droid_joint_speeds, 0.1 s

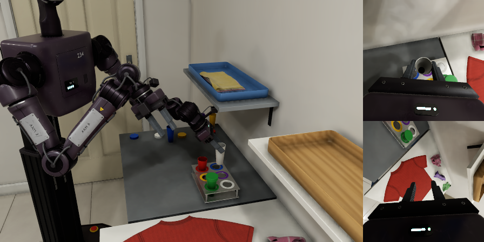R joints 27 3 -26 119 -2 -109 -64, 539 -75 367, 59 2 -81, 81 3 59, 40. L joints 23 24 -31 93 -3 -72 53, 646 212 172, 64 21 -74, 31 -95 0, 40. Torso joints 810. Base. Camera 917 -860 797, -35 84 -42, 92 38 -1

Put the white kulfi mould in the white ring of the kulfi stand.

[0.00, 0.00, -0.01, 0.00, 0.00, 0.00, 0.01, 0.63, 0.41, -0.32, -0.37, -0.67, 0.05, 0.25, 0.01, 0.66, 0.002, 0.000, 0.000, 0.00]
